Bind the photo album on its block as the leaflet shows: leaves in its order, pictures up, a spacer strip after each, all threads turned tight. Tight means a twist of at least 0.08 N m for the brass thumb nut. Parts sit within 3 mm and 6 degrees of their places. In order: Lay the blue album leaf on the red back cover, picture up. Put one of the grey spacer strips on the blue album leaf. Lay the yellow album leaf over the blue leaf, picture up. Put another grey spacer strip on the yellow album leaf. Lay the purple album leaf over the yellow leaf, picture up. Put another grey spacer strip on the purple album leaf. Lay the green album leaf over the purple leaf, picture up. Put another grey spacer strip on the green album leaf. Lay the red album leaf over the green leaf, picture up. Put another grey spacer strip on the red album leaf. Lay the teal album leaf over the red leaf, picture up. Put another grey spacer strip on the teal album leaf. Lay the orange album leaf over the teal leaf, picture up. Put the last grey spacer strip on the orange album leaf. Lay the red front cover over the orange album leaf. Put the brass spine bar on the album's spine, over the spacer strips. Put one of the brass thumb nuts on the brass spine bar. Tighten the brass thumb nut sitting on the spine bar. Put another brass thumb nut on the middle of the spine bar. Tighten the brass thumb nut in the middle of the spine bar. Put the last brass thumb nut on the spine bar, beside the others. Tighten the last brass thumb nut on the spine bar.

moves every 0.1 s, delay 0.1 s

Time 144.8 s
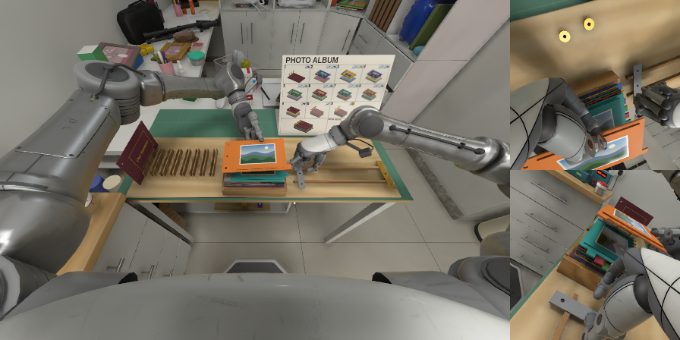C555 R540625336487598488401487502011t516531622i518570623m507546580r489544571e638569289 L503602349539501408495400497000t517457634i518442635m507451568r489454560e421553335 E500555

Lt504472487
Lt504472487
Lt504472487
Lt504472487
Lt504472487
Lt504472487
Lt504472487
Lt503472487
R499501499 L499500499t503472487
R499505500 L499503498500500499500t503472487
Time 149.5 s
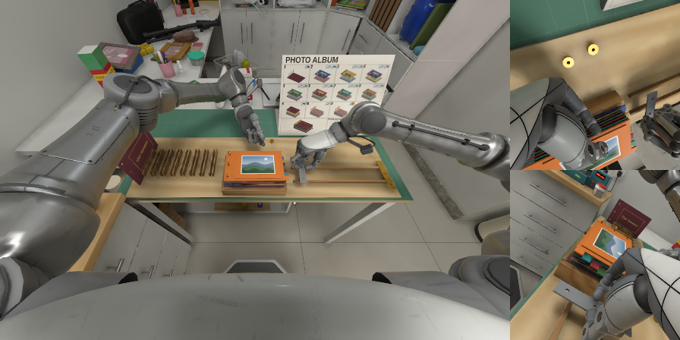C556 R540620336487598488401487502005t517536622i518567624m507548568r489547560e638567289 L504608358541503409494400494004t516464634i517434635m507453571r489455565e429560335 E500555

R472453497t500506499 L480454509515484515500
R459460497500500501500t500507498i502491495 L480451506516482517500m500500502r500501504e465433488
R447474497t501508498i502491496 L478451504517481519500m500500502
R440488498t500507498 L473456502517481519500m499500502
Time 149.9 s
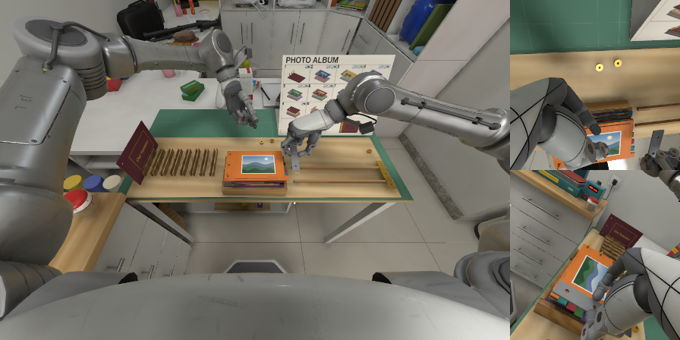C555 R527602336487598489401487502006t517536622i518567624m507548568r489547560e635560297 L497591363557532424519405475004t516464634i517434636m507453577r489457571e414537333 E500555

R437495497501500500500t500507498i501492496 L465463501517481518500m499500502
R436498497t500507498 L455474498516482518500m500500502
R436500497t500506498 L446485493515483518500m500500502e471456467
R440501497502500501500t500506498 L439494490515483517500e470463465
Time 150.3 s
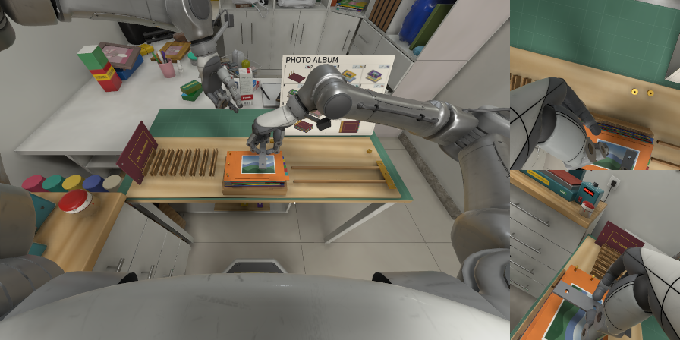C555 R502601335488599488401488501006t517536622i518567624m507548568r489547560e618565314 L482580364562562452551422464004t516464634i517435635m507453579r489457571e402512322 E500555

R448502497t500506498i501493497 L436499490514484517500e472470465
R457505497 L436502489513485517500e475477467
R468508498 L437503489513485517500e478481469
R479510499 L438503489513484517500e480484470
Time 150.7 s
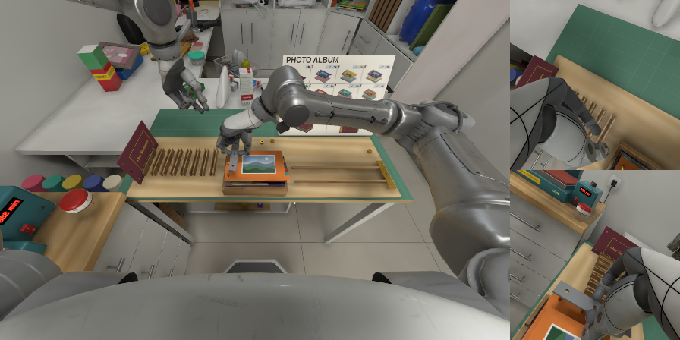C555 R482602334488599489401488501006t517536622i518567624m507548568r489547560e600568325 L456580361554582481574443465004t516464634i517435635m507453580r489457571e389498306 E500555

R490509499 L438503489513484517500e483486472
R496507499 L438504489513484517500e484492476
R500504499 L438504490513484518500e481502480
L438505490513484518500e481508483
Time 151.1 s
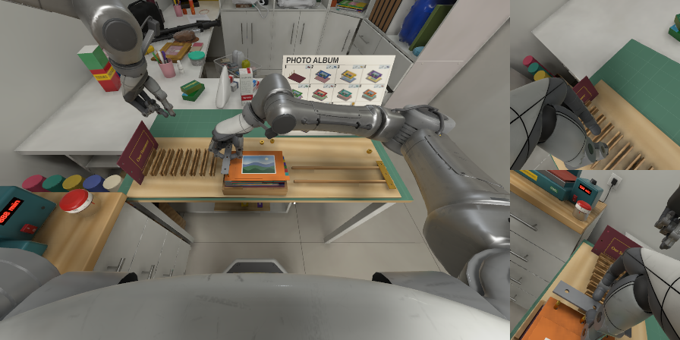C555 R477606334487599490401487501006t517536622i518567624m507548568r489547560e595572327 L430582358536593509591467475004t516464634i517435635m507453580r489457571e380493293 E500555

L438506490513484518500e480513485
L443507491513485516500
L451512492511487514500
L464517494508490511500e494514504
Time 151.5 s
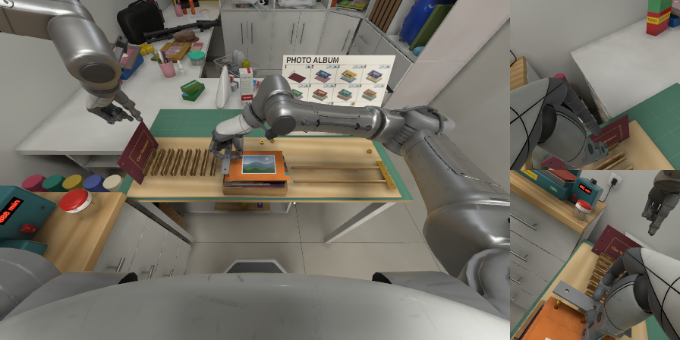C555 R478606334487599490401487501006t517536622i518567624m507548568r489547560e595572327 L405585356512594532599490491004t516464634i517435635m507453580r489457571e370497284 E500555

L479521496504493508500e496516511
R501499500 L490519498
L497513499
L500506499500499501500
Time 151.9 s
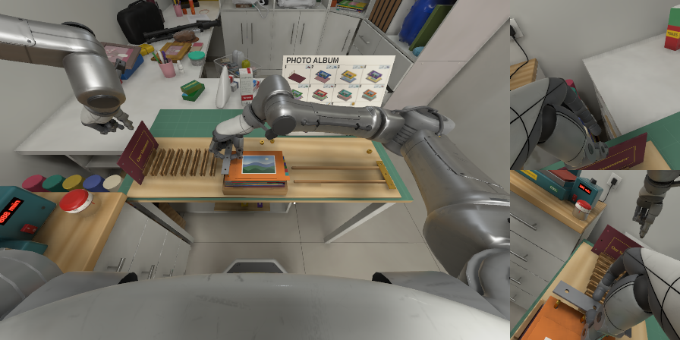C555 R478606334487599490401487501006t517536622i518567624m507548568r489547560e595572326 L396593355501593537600499499004t516464634i517435635m507453580r489457571e368503285 E500555

hold
hold
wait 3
R502499499 L502499499
R503499499 L503499499
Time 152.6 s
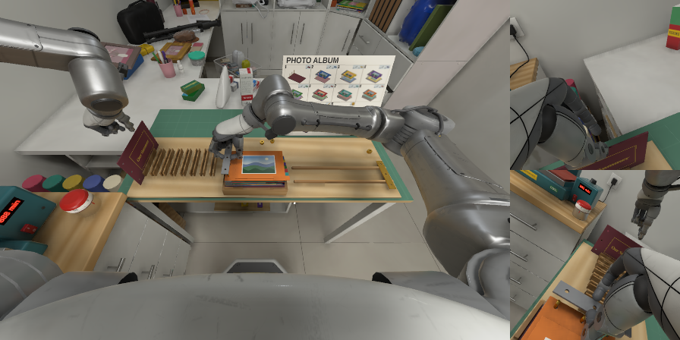C555 R478606334487599490401487501006t517536622i518567624m507548568r489547560e595572327 L396594355500593537600500500004t516464634i517435635m507453580r489457571e368503287 E500555

hold
hold
hold
hold
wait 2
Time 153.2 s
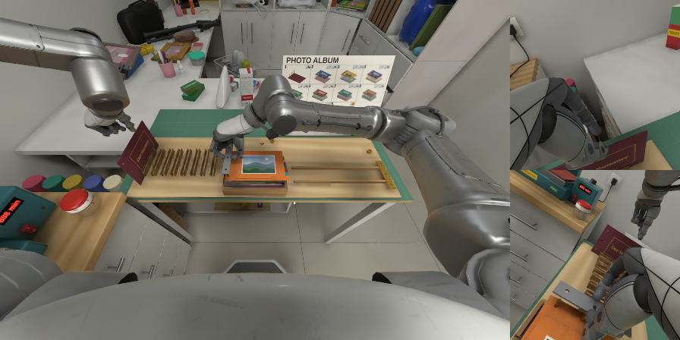C555 R478606334487599490401487501006t517536622i518567623m507548568r489547560e595572326 L396594355500593537600500500004t516464634i517435635m507453580r489457571e368503287 E500555

Rt500506498i501492496
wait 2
R501502498t500507498 L501502498
R501504498500499500500 L502506497
R501506498500498499500 L502510497
R501507499501497499500 L502511497
R501508498 L502512497
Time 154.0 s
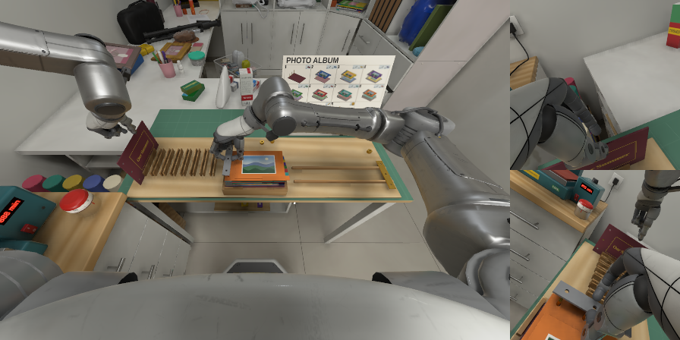C555 R478607334487599490401487500006t517536622i518567623m507548568r489547560e595573326 L396597355500593537600500500004t516464634i517435635m507453580r489457571e369504289 E500555

R501508498500499500500 L502512498
R501506498 L502510499
R501504499 L501507499
R501502499 L501503499
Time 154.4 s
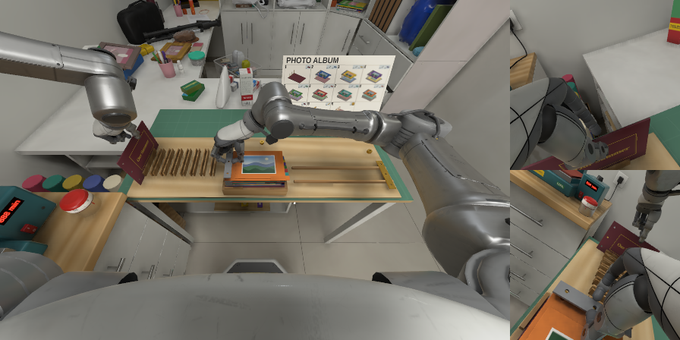C555 R478611334488599490401488498006t517536622i518567623m507548568r489547560e595575326 L397602354500593537600500500004t516464634i517435635m507453580r489457571e369506291 E500555

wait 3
Rt500507498
Rt500507498
Rt500507498
Rt500507498i502492496
Rt500507498 Lt500499500i500501500
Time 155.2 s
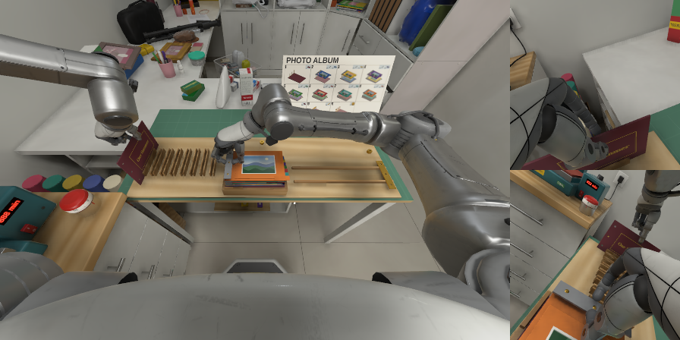C555 R478612334488599490401488498006t517536622i518567623m507548568r489547560e595575326 L397603354500593537600500500004t516464634i517435635m507453580r489457571e370507292 E500555

R501502499500499499500t500507498 Lt501495500i501504500
R500506499t500507498 Li501505500
R500505498t500507498 Lt501495500i501505500
R501503499t500507498 Lt501495500i500505500
